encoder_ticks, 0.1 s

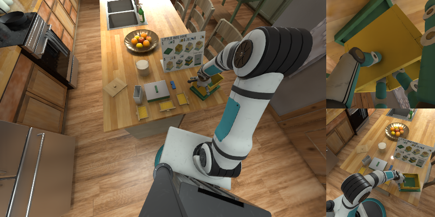R joints -13 29 117 -58 19 101, 620 56 149, 43 -18 -89, 72 -53 45, 10, tips 0 -12 145, 96 -31 142, 7 12 147, -7 12 147, -100 -33 140. Torso joints 855. Base. Camera 1 205 859, 40 12 -91, 29 -96 0
1905,2384,3383,1388,2259,3198,10,0,-12,145,96,-31,142,7,12,147,-7,12,147,-100,-33,140,855,0,0,2048

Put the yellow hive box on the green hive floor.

1910,2381,3386,1393,2251,3182,12,0,11,130,96,-31,143,2,-15,129,-1,-15,128,-100,-33,140,855,0,0,2048
